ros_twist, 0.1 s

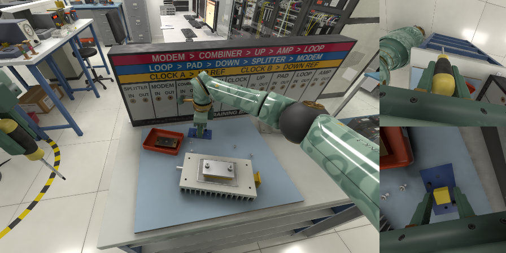R 603 -109 29, 0 0 -100, 97 -26 0, 40. L 394 291 265, 0 0 -100, 100 4 0, 29. Base. Head -7 44. Camera 161 -10 492, 71 -9 -70, -12 -99 0

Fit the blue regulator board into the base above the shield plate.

right_twist: {linear: {x: -0.004, y: 0.002, z: 0.002}, angular: {x: 0.00, y: 0.00, z: 0.00}}
right_gripper: {position: 0.000}
left_twist: {linear: {x: 0.000, y: 0.000, z: 0.000}, angular: {x: 0.00, y: 0.00, z: 0.00}}
left_gripper: {position: 0.000}
cmd_vel: {linear: {x: 0.000, y: 0.000}, angular: {z: 0.00}}
head: {pan: 0.00, tilt: 0.00}
